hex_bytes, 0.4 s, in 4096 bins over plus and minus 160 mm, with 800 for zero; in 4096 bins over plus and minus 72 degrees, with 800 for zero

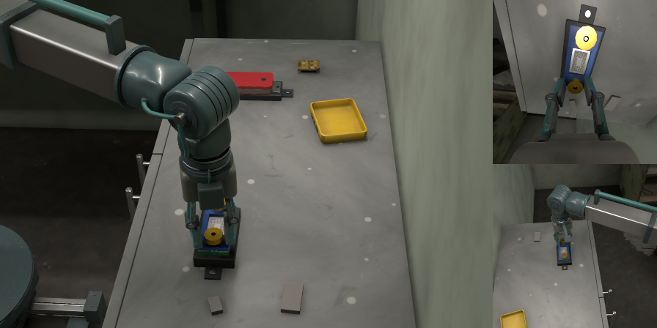R -68 712 695, 0 100 0, 99 0 14, 33. Base. Camera 1566, -2 64 77, 100 3 0

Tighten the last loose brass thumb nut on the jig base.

80080080080280168BCFF800800800
